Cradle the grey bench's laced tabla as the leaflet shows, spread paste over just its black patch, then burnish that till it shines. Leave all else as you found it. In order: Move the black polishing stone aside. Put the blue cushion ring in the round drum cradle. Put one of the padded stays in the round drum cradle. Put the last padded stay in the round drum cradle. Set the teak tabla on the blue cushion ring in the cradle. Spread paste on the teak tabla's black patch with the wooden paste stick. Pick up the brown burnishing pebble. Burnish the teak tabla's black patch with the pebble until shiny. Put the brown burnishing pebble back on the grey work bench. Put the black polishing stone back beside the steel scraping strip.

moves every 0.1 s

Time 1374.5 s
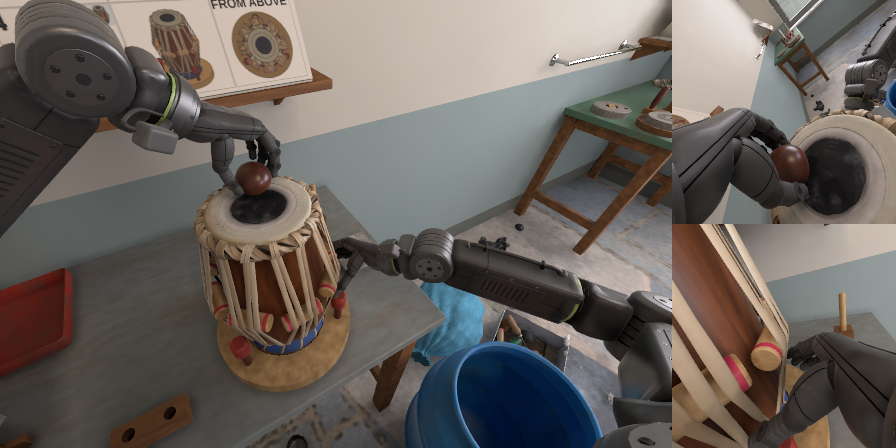C542 R494609336424557469462499593081t513489603i518589604m503590605r490590602l476588585e602586292 L471553333510599510430514430042t512489604i518437605m504434605r489439602l477440592e398555281 E486543

L473503473
L479503480
L500503501
L523503524
L526503527
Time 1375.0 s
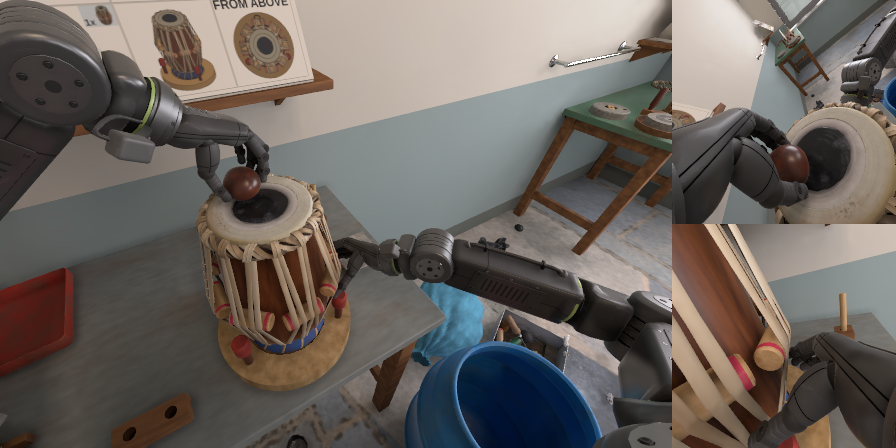C542 R494609336424557469462499593081t513489603i518590604m503590605r490590602l476588585e603586293 L470553332510599510430514430042t512489604i518437605m504434605r489439602l477440592e395556279 E486543

L511503510
L487503486t503466491m500511498
L466503466
hold
L496503496
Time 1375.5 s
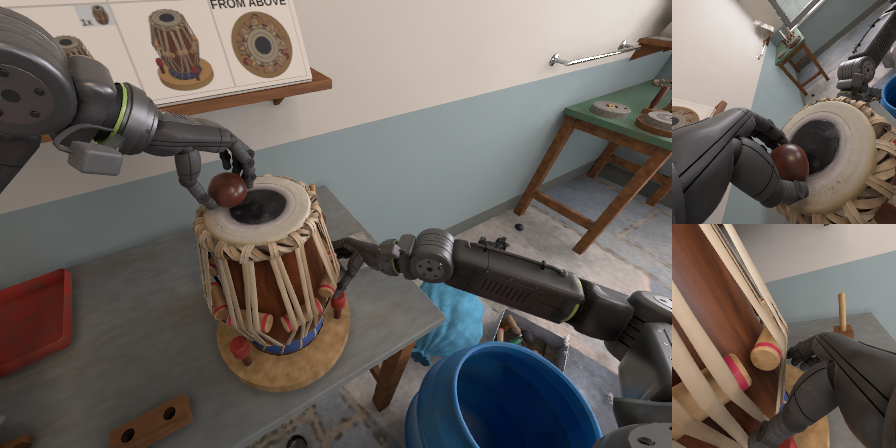C542 R494609336424557469462499592081t513489603i518589604m503590605r490590602l476588585e603586293 L464553326510599511430515430042t513489604i518436605m504433605r489438602l477440592e391557275 E486543

L516503516
L519503518
hold
hold
hold
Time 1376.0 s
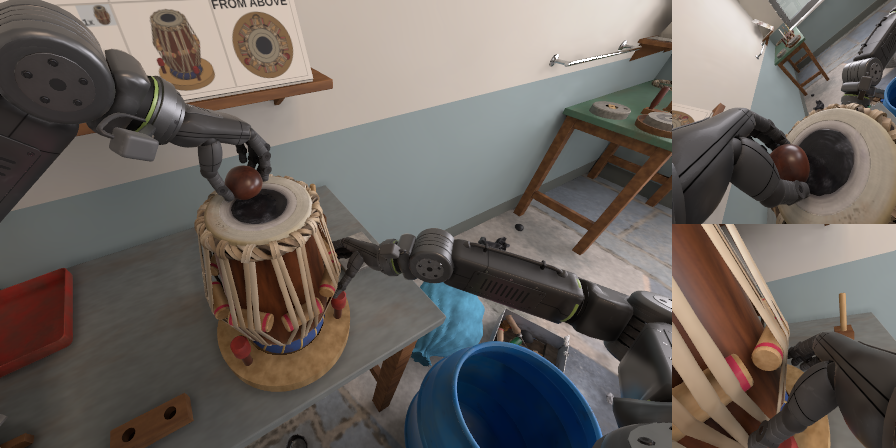C542 R494609336424557469462499592081t513489603i518589604m503590605r490590602l476588585e603586293 L469553331510599510430514430042t514489604i518436605m503434605r489439602l477440592e396556279 E486543

hold
L501502500e496496497
L500500500t500474495i499514497m501509499e496492497
Lt500491499i500505499m500503499r500501500
Lt500501500i500499500m500499500r500499500l500499500
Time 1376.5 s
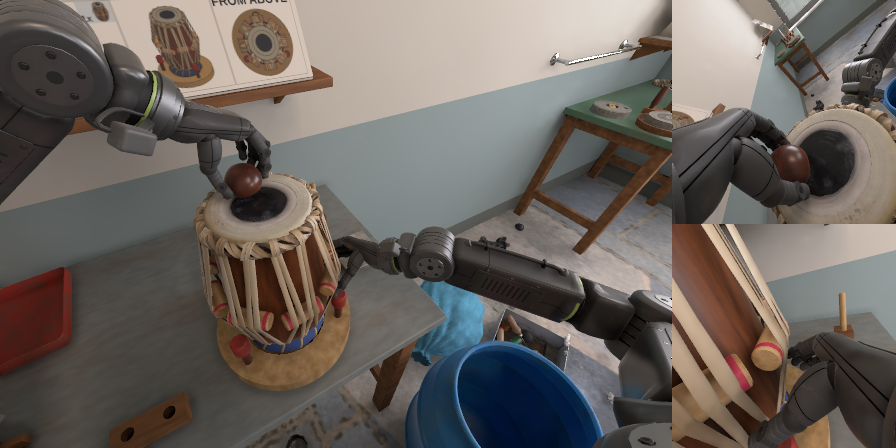C542 R494608336424557469462499593081t513489603i518589604m503590605r490590602l476588585e603586293 L469552331510599510430514430043t514490605i518436605m504434606r489439602l477440592e395553278 E486543

Li500498500m500498500r500498500l500498500
Lt500501500i500498500m500498500r500497500l500497500
Lt500501500i500497500m500497500r500497500l500497500
L500500499t500505500i500495500m500494500r500493500l500493500
Lt499505500i500493500m500494500r500490500l500488500
Lt499503500m500497500
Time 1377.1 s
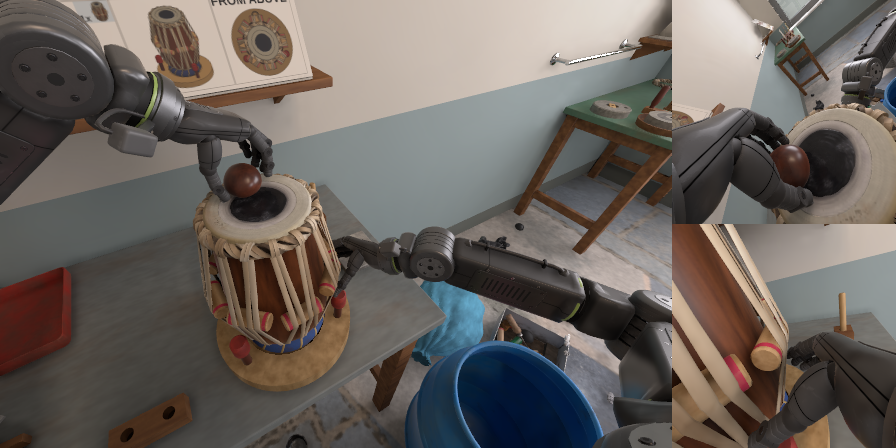C542 R494608336424557469462499592081t513489603i518589604m503590605r490590602l476588585e603586293 L469553331510599510430514430056t514497605i518429605m503427606r489429602l476428592e395553278 E486543

Lt499500500
Lt499498500
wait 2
L499498498
L498498498e497495497
L498498498
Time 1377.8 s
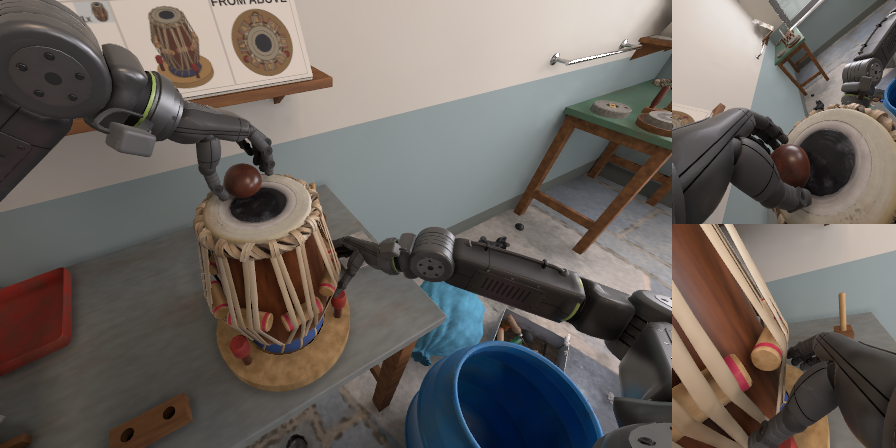C542 R494609336424557469462499592081t513489603i518589604m503590605r490590602l476588585e603586292 L469553331510599510430514430056t513495604i518427605m503427606r489427602l477425592e394553277 E486543

hold
L499499499
hold
Lt500495500i500505500m500505500r500505500l500504500
hold
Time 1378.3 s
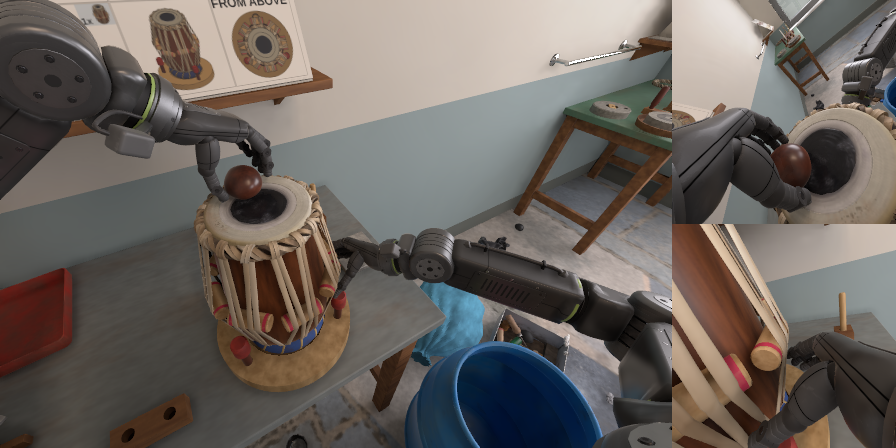C542 R494609336424557469462499592081t513489603i518589604m503590605r490590602l476588585e603586292 L468553331510599510430514430054t513494605i518428605m503427606r489427602l477426592e394552277 E486543

Lt500495500i500505500m500505500r500505500l500504500
Lt499500500i500505500m500505500r500505500l500503500
Lt500501500i500505500m500505500r500505500l500504500
Li500505500m500500499r500505500l500504500
Lt501492500i500502500m500501500r500504500l500505500
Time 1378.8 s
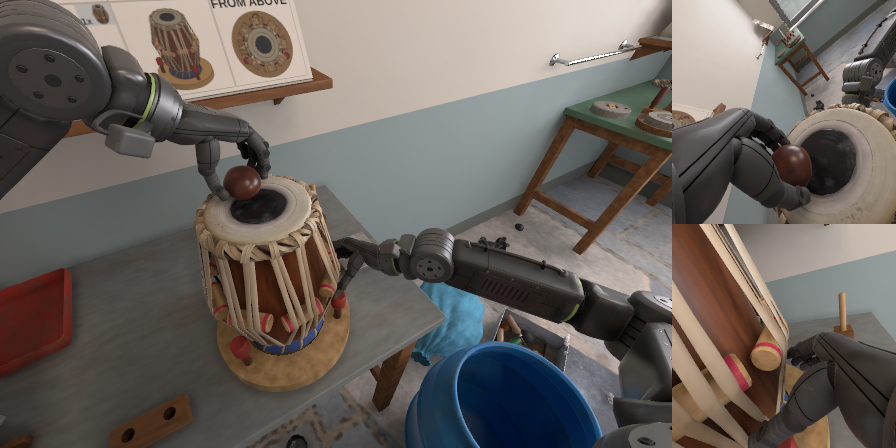C542 R494609336424557469462499592081t513489603i518589604m503590605r490590602l476588585e603586292 L468553331510599510430514430047t513493605i518435605m503433605r489436602l477434592e394552277 E486543

Lt501477497i500507499m500504499
Lt502466492i499513497m500509498
Lt502466491i499516496m500510497
Lt502467491i499519496m500513497r501504499l500502500
Li499520496m501514497r501505499l500503500
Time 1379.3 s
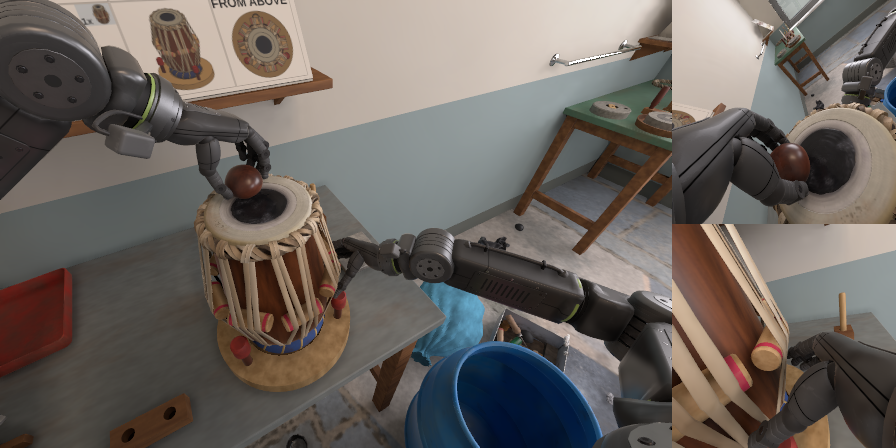C542 R494609336424557469462499592081t513489603i518589604m503590605r490590602l476588585e603586292 L468553331510599510430514430042t513488605i518434605m503432605r489438602l477437592e394552277 E486543

Lt501471492i500518496m501513497r501504499
Lt501477495i500514498m501510498r500503500
hold
Lr500502500
L500500498r500503500
L500501498
L500502498
Lt500474494i499515497m500511498
L491502490t501471493i499516497r501504499
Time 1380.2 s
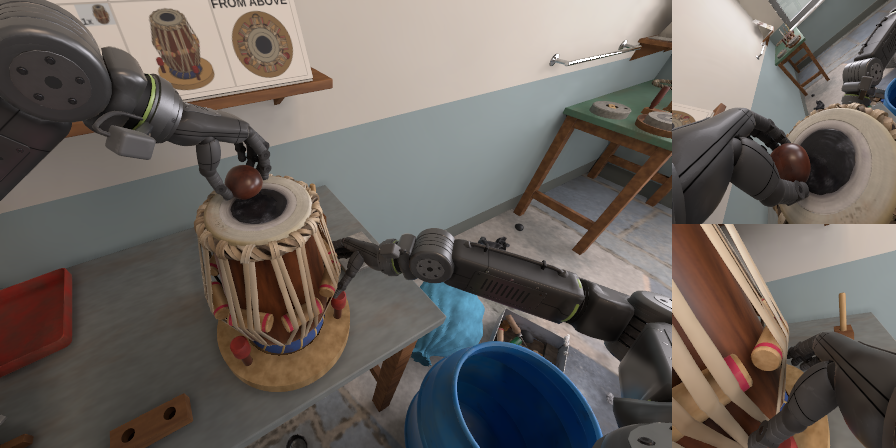C542 R494609336424557469462499592081t513489603i518589604m503590605r490590602l476588585e603586292 L468553331510599510430514430042t513489605i518435605m503433605r489438602l477439592e394552277 E486543

L475502475t501468491i499518496m500513497
L478502477t502467491i499519496r501505499
L500502499
L523502523
L534502534
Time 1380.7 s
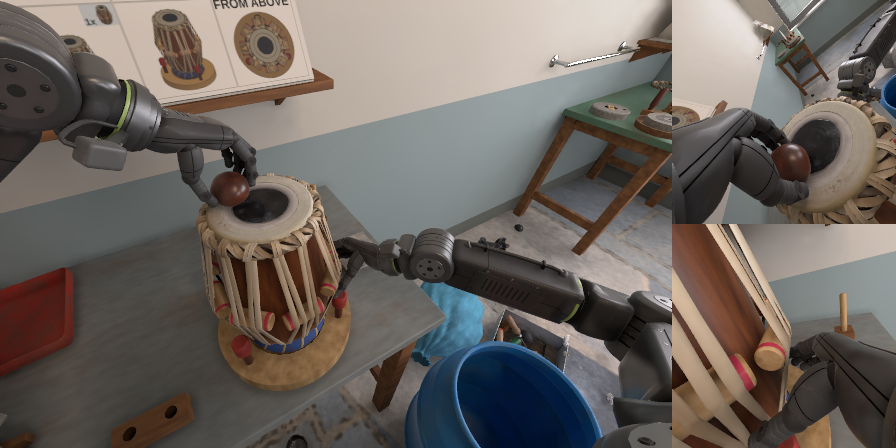C542 R494609336424557469462499593081t513489603i518590604m503590605r490590602l476588585e603586293 L466553329510599510430515430042t513489605i518435605m503433605r489439602l477439592e392553276 E486543

L521503520
L493503492
L475502474
L473502473
L491502490
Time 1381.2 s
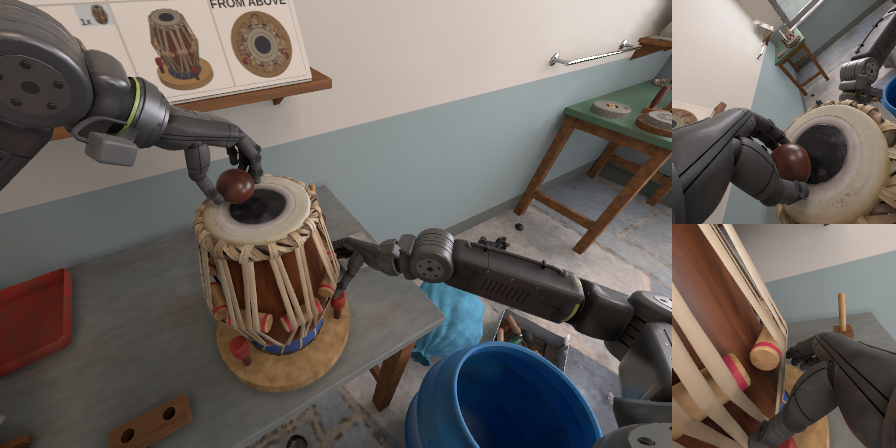C542 R494609336424557469462499592081t513489603i518589604m503590605r490590602l476588585e603586293 L465553328510599510430514430042t513489605i518435606m503433605r489439602l477439592e391553274 E486543

L515502515
L525503524
L518503517t501466490m501512497
L497502496
L476502476
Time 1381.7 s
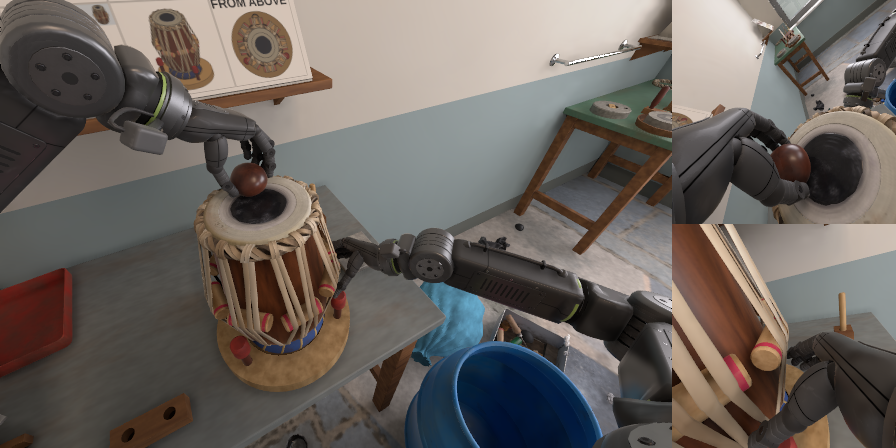C542 R494609336424557469462499592081t513489603i518589604m503590605r490590602l476588585e602586292 L469553332510599510430514430042t513489605i518435606m503433605r489439602l477439592e395553278 E486543

L474503474
L490502490
L513502513
L532502531
hold
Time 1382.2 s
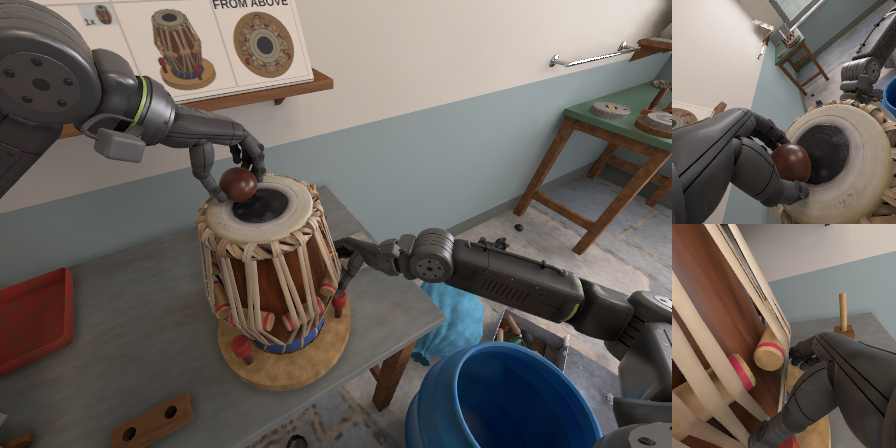C542 R494609336424557469462499593081t513489603i518590604m503590605r490590602l476588585e603586293 L467553330510599510430514430042t513489605i518435606m503433605r489439602l477439592e395553278 E486543

L502503500
L478503477
L468502467
L480502480t500467490
L505502506
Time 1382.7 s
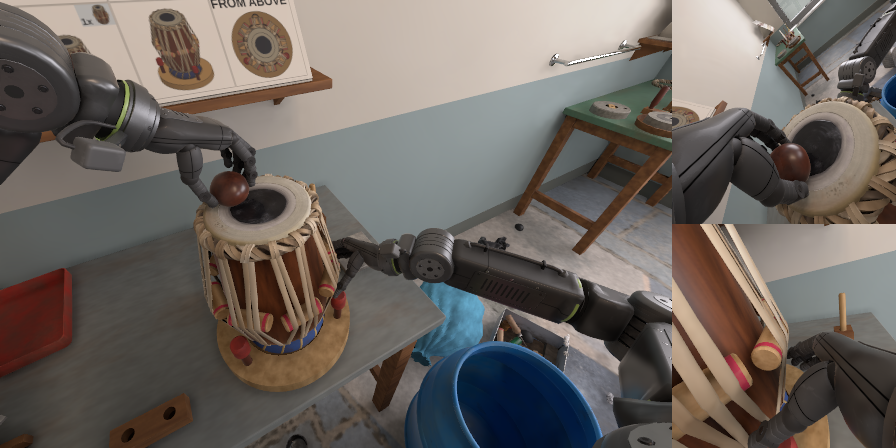C542 R494609336424557469462499592081t513489603i518590604m503590605r490590602l476588585e603586293 L464553327510599511430515430042t513488604i518435606m503433605r489439602l477439592e390554273 E486543

L523502522
L524503524
L508503507
L485502485
L477502477
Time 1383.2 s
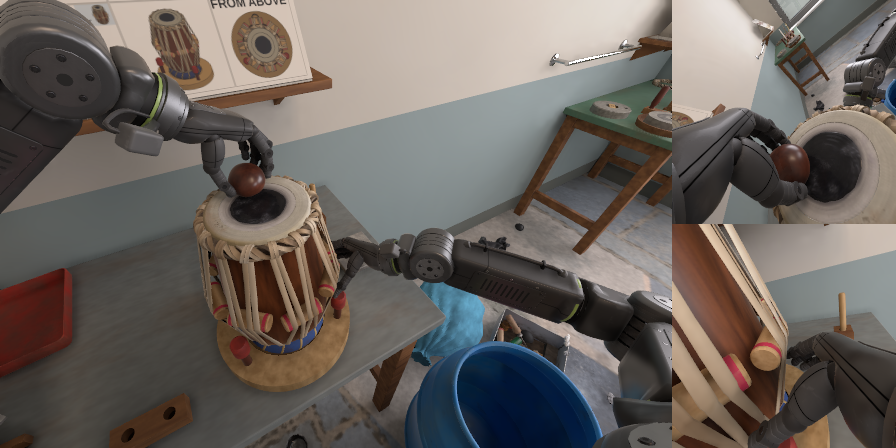C542 R494609336424557469462499592081t513489603i518589604m503590605r490590602l476588585e602586292 L468553331510599510430514430042t512489604i518436605m503433605r489439602l477439592e394554277 E486543

L483502483
L502502501
L521502521
L523503522
L509503508
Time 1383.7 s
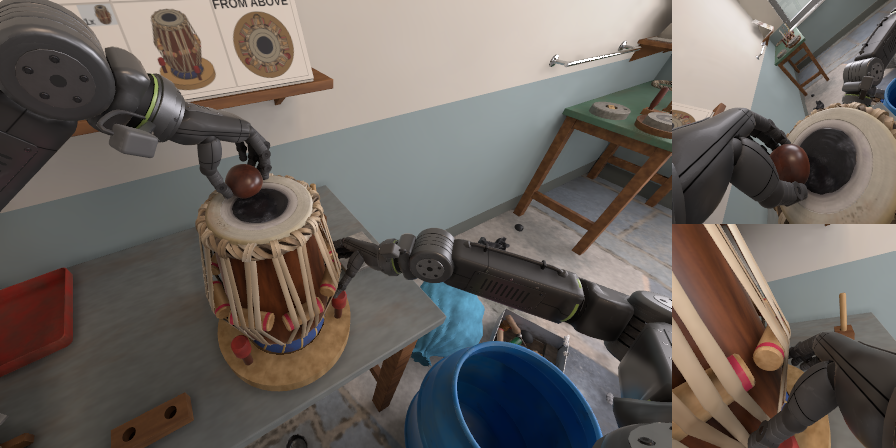C542 R494609336424557469462499593081t513489603i518590604m503590605r490590602l476588585e603586293 L469553333510599510430514430042t512489604i518436605m504433605r489439602l477439592e396554279 E486543

L495503494
L491503491t503466491
hold
hold
L498503498
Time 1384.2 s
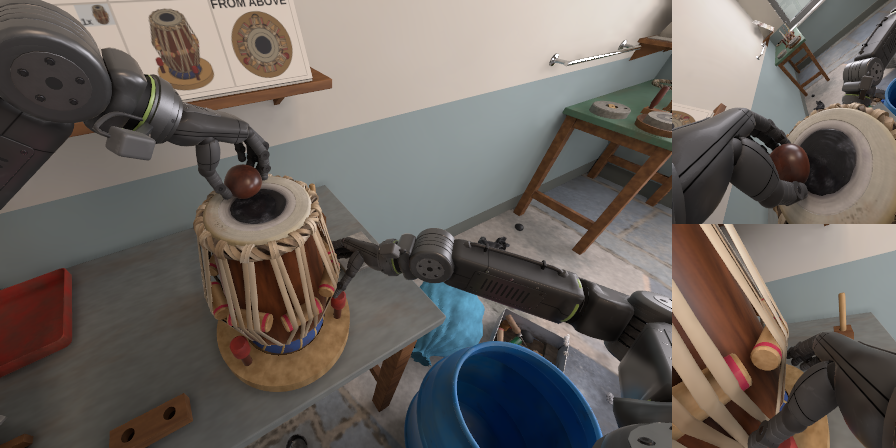C542 R494609336424557469462499592081t513489603i518589604m503590605r490590602l476588585e603586293 L468553331510599510430515430042t512489604i518436605m504433605r489438602l477439592e394554278 E486543

hold
L491503491
L478502478499499501500
L479503480
L497503497
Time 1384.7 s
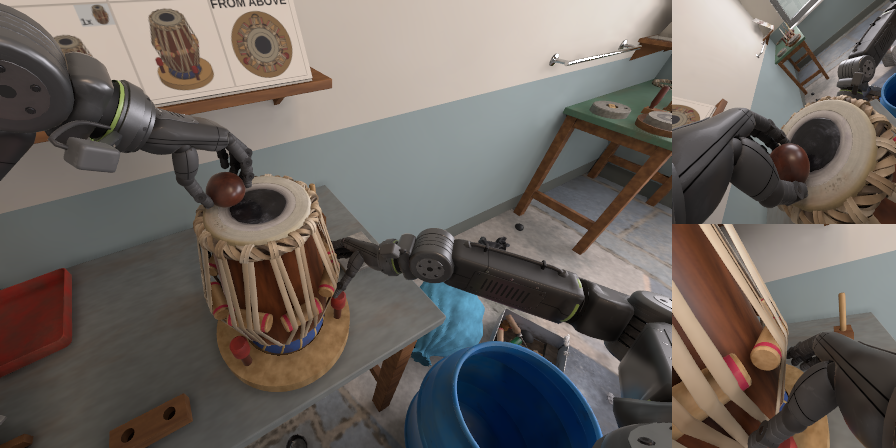C542 R494609336424557469462499592081t513489603i518589604m503590605r490590602l476588585e603586293 L463553326510599510430514430042t512489604i518435606m504433605r489438602l477439592e390555274 E486543

L517503517499500500500
L529502528
L519503519t503466490
L496503496
L479503479
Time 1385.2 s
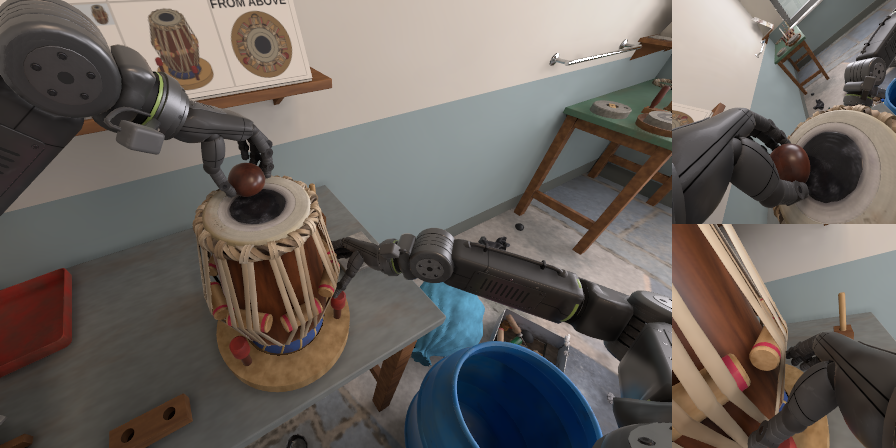C542 R494609336424557469462499592081t513489603i518589604m503590605r490590602l476588585e602586292 L468553331510599509430513430042t513489604i518435605m504433605r489439602l477439592e395554279 E486543

L476503476
L489502489
L510502510
L520503519
L516503515
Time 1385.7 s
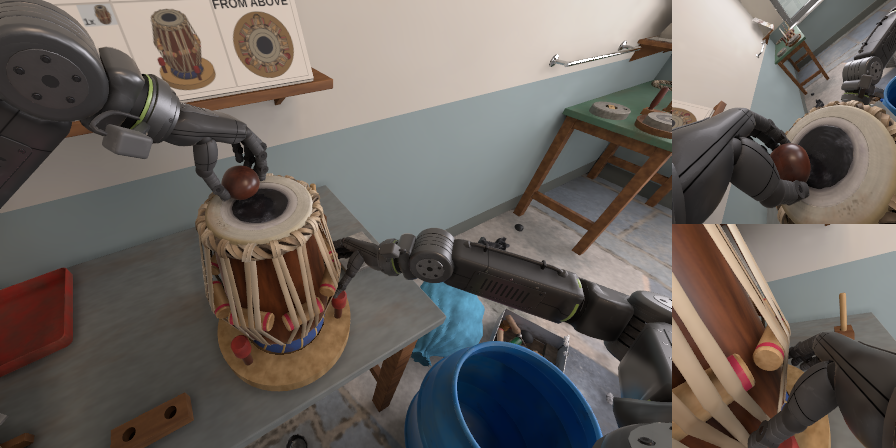C542 R494609336424557469462499593081t513489603i518590604m503590605r490590602l476588585e603586293 L468553332510599509430513430042t514489604i518436605m504433605r489439602l477439592e395554278 E486543

L500503499
L482503482
L479503479
L490503490
L508503507
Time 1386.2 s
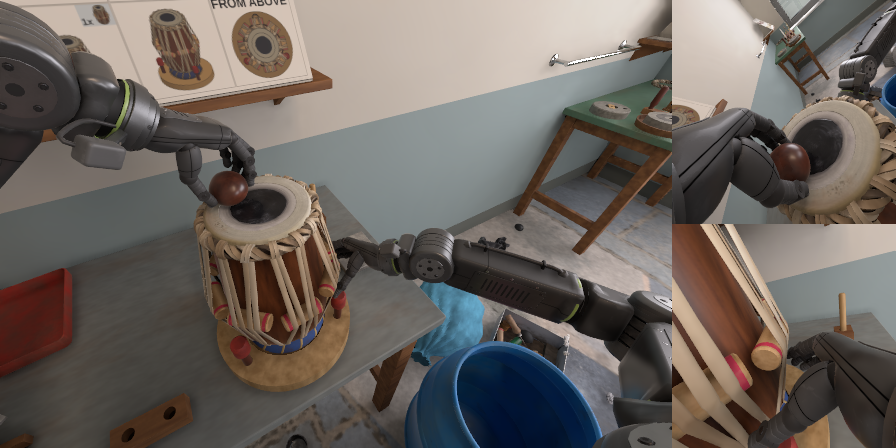C542 R494609336424557469462499592081t513489603i518590604m503590605r490590602l476588585e603586293 L464553328510599510430514430042t514489604i518435605m504433605r489439602l477439592e391555275 E486543

L524503523
hold
L503503503
L484503484
L474503474
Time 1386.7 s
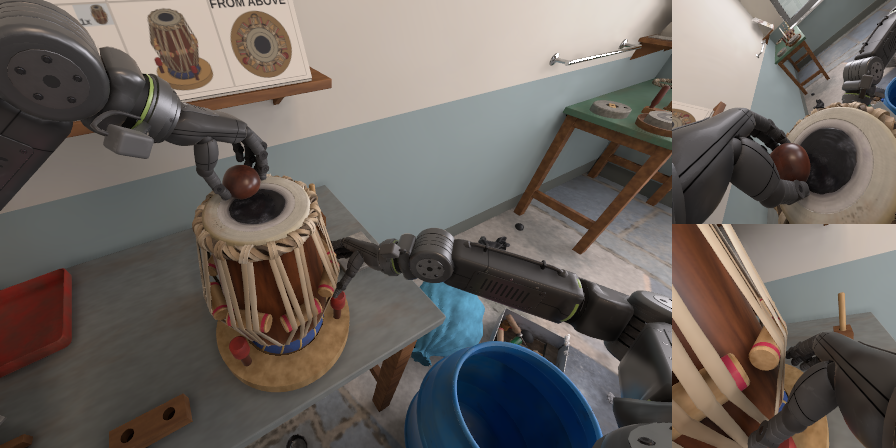C542 R494609336424557469462499592081t513489603i518589604m503590605r490590602l476588585e602586292 L466553330510599510430514430042t514489604i518435605m503433605r489439602l477439592e394555277 E486543

L482502482t500467491
L502502502
L517503517
L521503520
L509503508
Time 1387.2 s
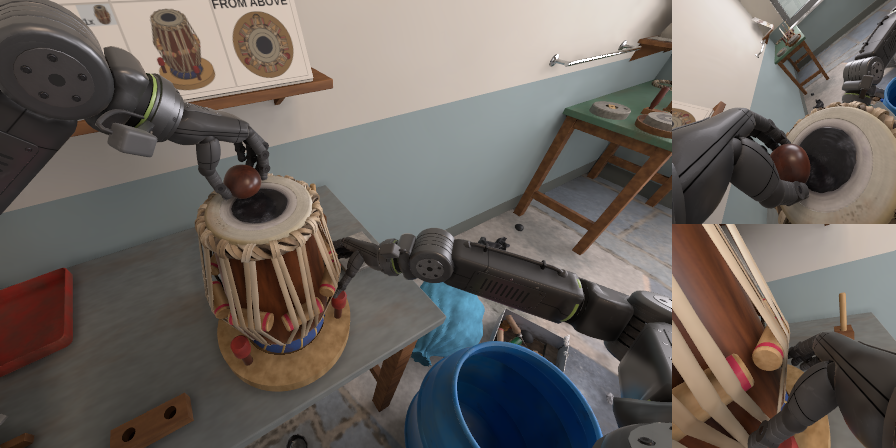C542 R494609336424557469462499593081t513489603i518590604m503590605r490590602l476588585e603586293 L468553332510599509430513430042t513490604i518436605m504434605r489439602l477439592e395555278 E486543

L490503490
L483503483
L490503490
L499503499
L503503503
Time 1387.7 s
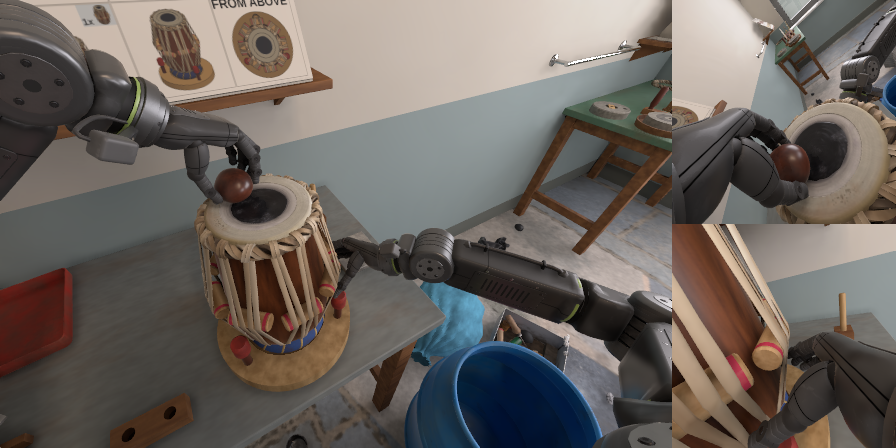C542 R494609336424557469462499593081t513489603i518590604m503590605r490590602l476588585e603586293 L466553329510599510430514430042t513489604i518436605m504433605r489439602l477439592e393556276 E486543

hold
hold
hold
L502499500e498493499
L503495498e498487498
L507495492e496485496
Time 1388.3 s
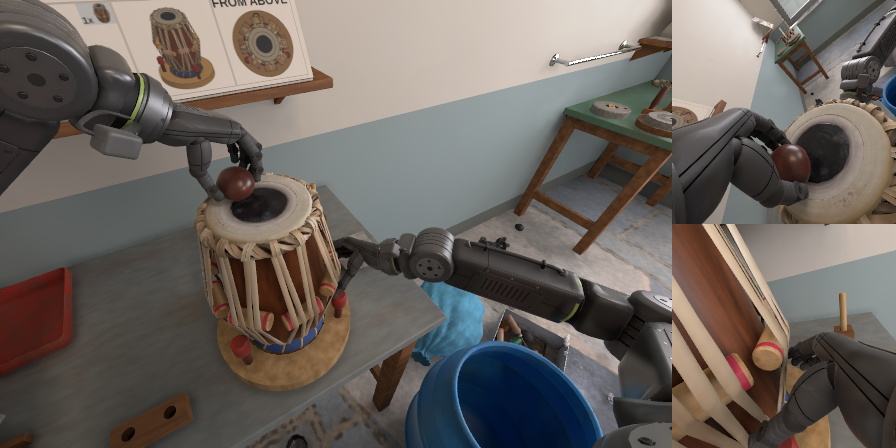C542 R494609336424557469462500593081t513489603i518589604m503590605r490590602l476588585e603586293 L466552330509599509430513430042t513489604i518436605m504434605r489439602l477439592e393553276 E486543

L511495485e496482495
L515498478e495483494
L517498475e496481494
L516499479e496485495
L511501484500501500500e497486495
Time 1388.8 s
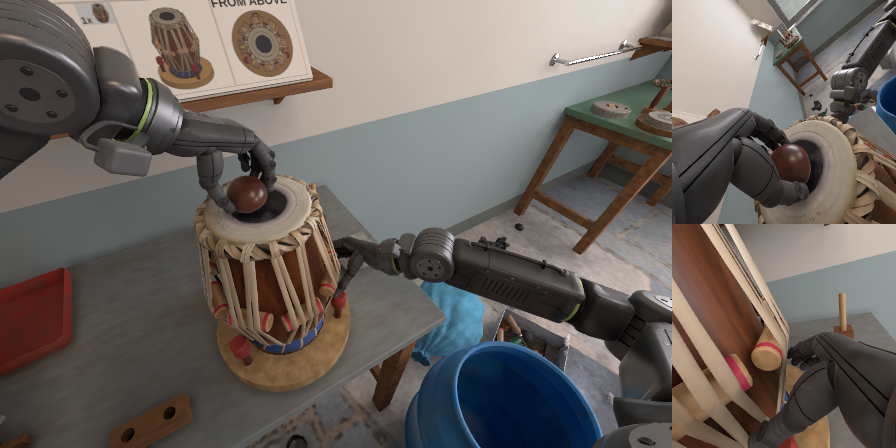C542 R494609336424557469462499592081t513489603i518589604m503590605r490590602l476588585e603586293 L472552322509599509430513430042t513489604i518436605m504434605r489439602l477439592e391546274 E486543

L507503490e497492496
L503505494e497494496
hold
hold
L500502499
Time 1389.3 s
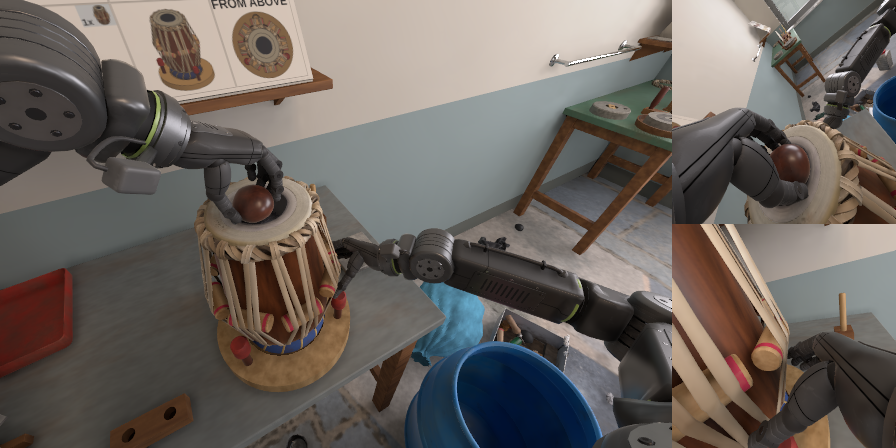C542 R494609336424557469462499592081t513489603i518589604m503590605r490590602l476588585e603586292 L474553320510599510430513430042t512489604i518436605m504433605r489439602l477439592e390543272 E486543

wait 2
L500502499500500500500
hold
L500502499500500499500
hold
L493502492
L480502481
L482502483
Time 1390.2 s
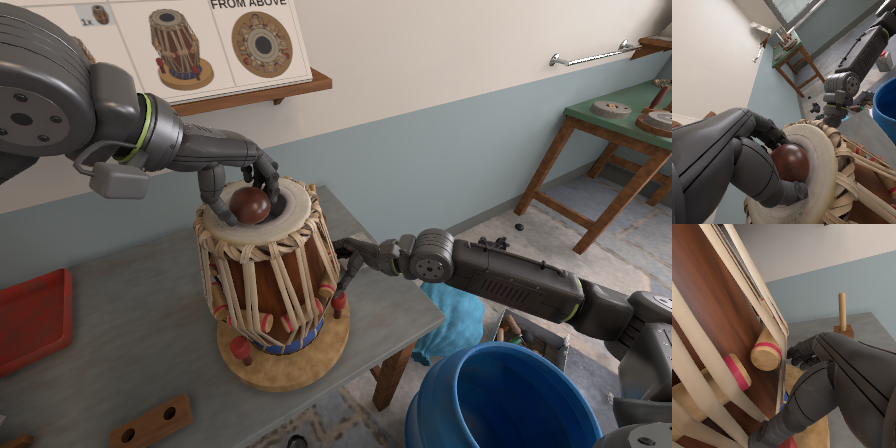C542 R494609336424557469462499592081t513489603i518589604m503590605r490590602l476588585e603586292 L472553318511599510430514430042t512489604i518436605m504433605r489439602l477439592e388544270 E486543

L499502500
L518502517
L527502526500500501500t503466490i498518495r501505499
L517502515
L495502494
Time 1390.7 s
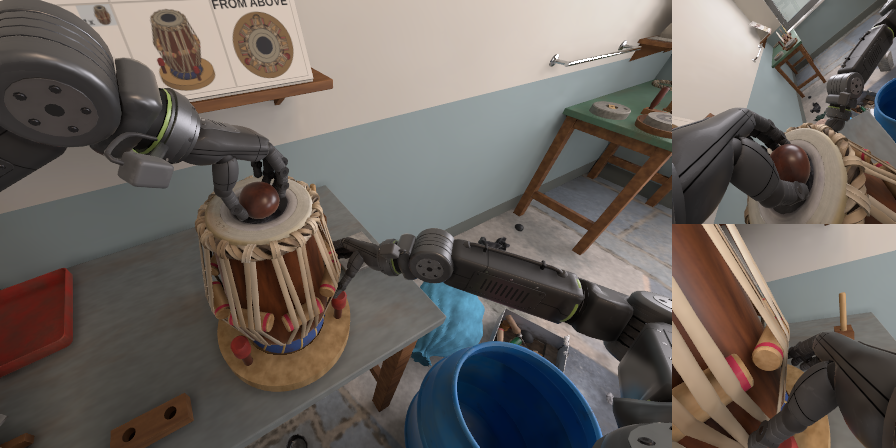C542 R494609336424557469462500593081t513489603i518590604m503590605r490590602l476588585e603586293 L476553322510599510430514430042t513490604i517436605m503434605r489439602l477439592e392543275 E486543

L480502480
L478502479
L492502492
L512501511
L520502519
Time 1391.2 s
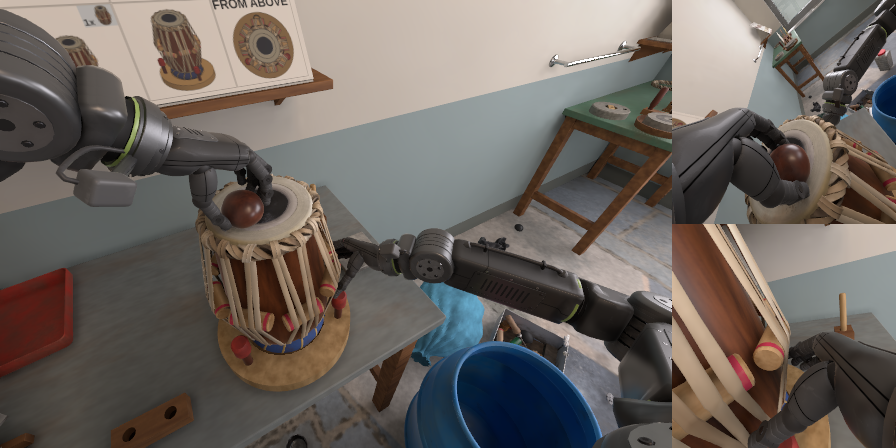C542 R494609336424557469462499593081t513489603i518590604m503590605r490590602l476588585e603586293 L473553318510599510430514430042t514489604i517436605m503434605r489440602l477439592e389544271 E486543

L515502514t500466491m501511498
L498502497
L480502480
L479502479
L492502491
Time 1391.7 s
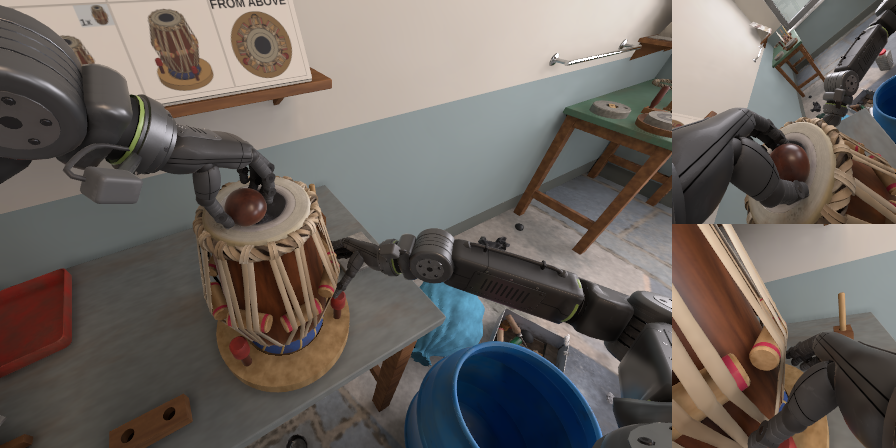C542 R494609336424557469462499592081t513489603i518589604m503590605r490590602l476588585e602586292 L472553318510599510430514430042t513489604i517435605m504433606r489439602l477439592e387545269 E486543

L511502510
L526502526
L522502521
L501502501
L482502481
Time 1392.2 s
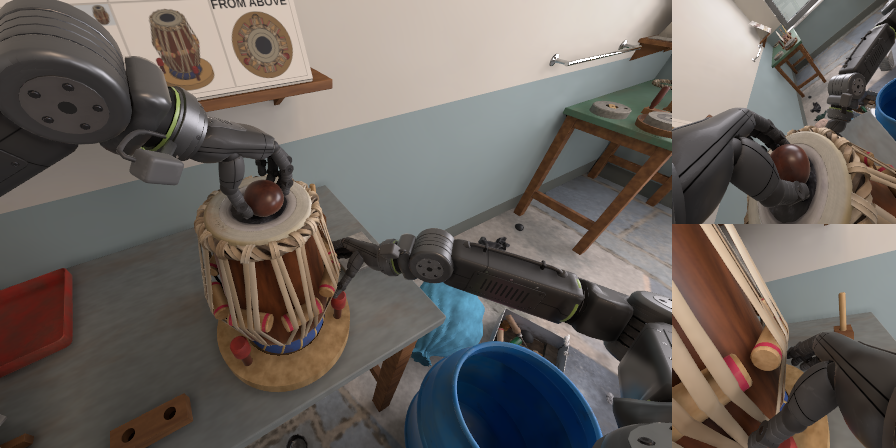C542 R494609336424557469462500593081t513489603i518590604m503590605r490590602l476588585e602586292 L477553322510599510430514430042t513489605i517436605m504434606r489439602l477439592e392544275 E486543

L473502472
L483502483
L504502504
L519502519
L521502520
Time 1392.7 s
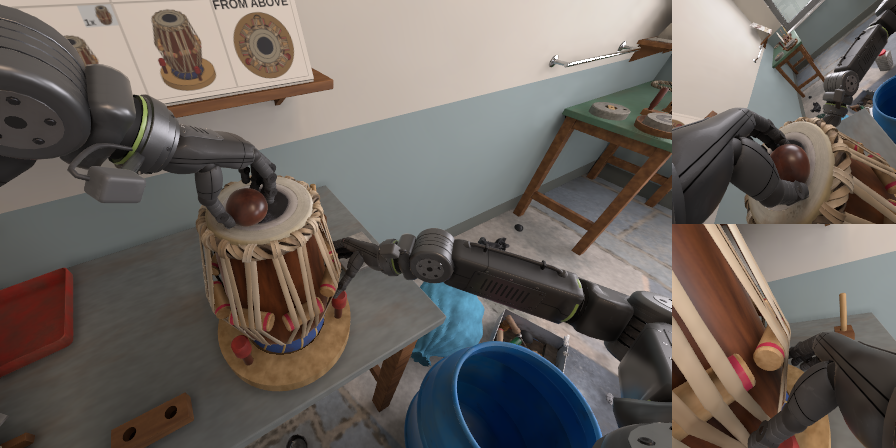C542 R494609336424557469462499593081t513489603i518590604m503590605r490590602l476588585e603586293 L474553319510599510430514430042t513489605i517436605m504434606r489439602l477439592e390545273 E486543

L507502506
L487502486
L480502479
L485502485
L502502502
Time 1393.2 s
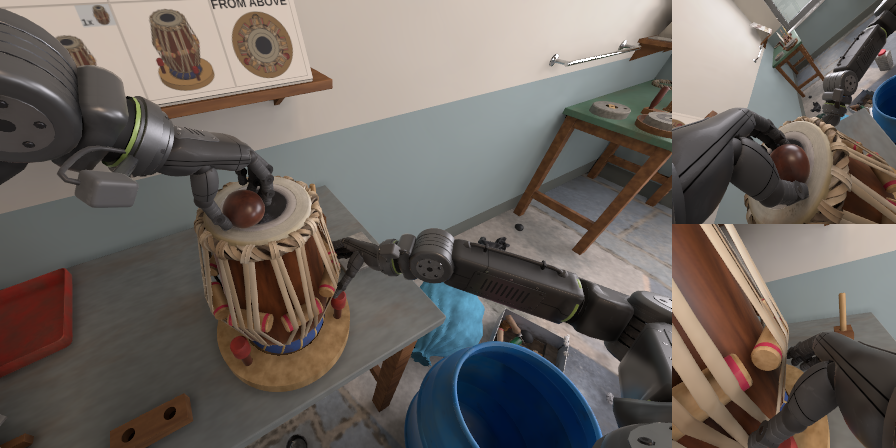C542 R494609336424557469462499592081t513489603i518589604m503590605r490590602l476588585e603586293 L472553317510599511430515430042t513489605i517436605m504433606r489439602l477439592e388546270 E486543

L519502519
L521502520
L508502507
L488502487
L473502472
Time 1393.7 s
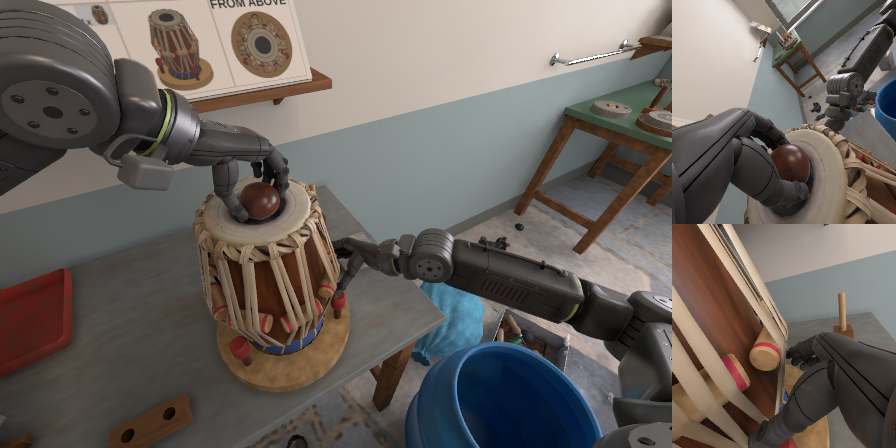C542 R494609336424557469462499592081t513489603i518589604m503590605r490590602l476588585e602586292 L475553320510599510430514430042t513489605i517436605m504433606r489439602l477439592e391545274 E486543

hold
L498502499
L518502518t500466490i500517496
L528502527
L518502517
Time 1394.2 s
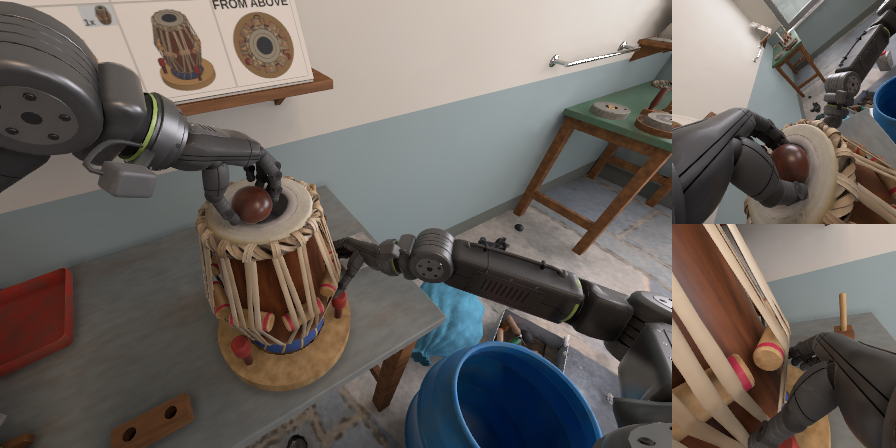C542 R494609336424557469462499593081t513489603i518590604m503590605r490590602l476588585e603586293 L475553320510599510430514430042t512489605i518436605m504434606r489439602l477439592e392546274 E486543

L499502498
L487502487
L488502487
hold
Lt503466491m500513497r501506498
